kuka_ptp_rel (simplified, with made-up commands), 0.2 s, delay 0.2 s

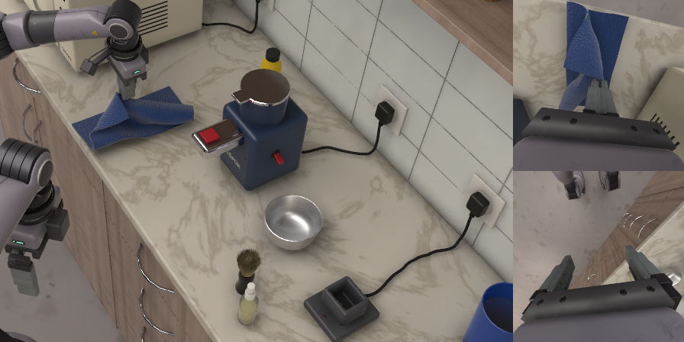R joints 125 8 -88 88 -55 98 -97, 341 7 291, 0 0 -100, 0 100 0, 94. L joints -31 72 50 104 -106 112 -138, 288 574 90, -3 8 -100, -69 72 8, 3. Torso joints 355. Camera 694 -586 1277, -6 65 -76, 98 19 9

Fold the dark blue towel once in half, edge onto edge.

R: PTP_REL {A1 -0.01, A2 -0.02, A3 -0.01, A4 0.10, A5 -0.02, A6 -0.07, A7 0.09}
L: PTP_REL {A1 -2.73, A2 -2.18, A3 -0.86, A4 1.75, A5 -1.36, A6 -3.16, A7 0.44}
L: GRIP(5.4)
